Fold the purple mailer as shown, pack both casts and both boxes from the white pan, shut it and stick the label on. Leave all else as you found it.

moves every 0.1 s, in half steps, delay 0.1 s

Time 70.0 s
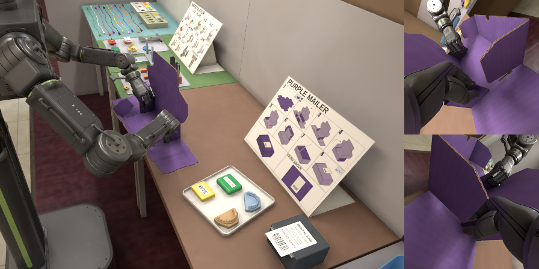C536 R479697509527593523455491589000t512531605i518543605m503544605r489545603l476546592e449639415 L450691558522598504446508584000t513467603i518457606m503456605r490455601l476454592e359648595

Rt504523490r501495498
Rt504521491m501493497r501495498
hold
hold
R501506496
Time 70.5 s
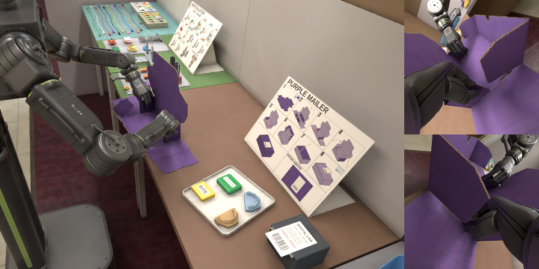C536 R479697509527593523455491589000t512533604i517543604m504544605r490545603l476546592e449639415 L451691558522598504446508584000t513467603i518457606m503456605r490455601l476454592e359648595

R499504496
R487502493500506500500 L496500499500504500500
R473502487500510500500 L490500496500510500500
R461502483500514500500 L486500494500514500500
R452502480500516500500 L483500494500516500500t503474486i497521489r500502499
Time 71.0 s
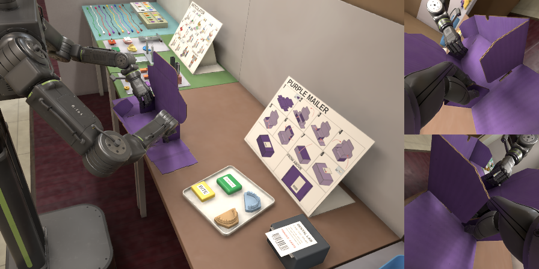C536 R478697508528593522458491590000t512533604i517543604m504544605r490545603l476546592e448638412 L450691558522598503449509585000t513467603i518457606m503456605r490455601l476454592e359647595

R451502481500516500500 L482500496500516500500
R452502482501516501500 L484500496500516500500
R465506487501512501500t505520491l500499500 L487500496
R479510490
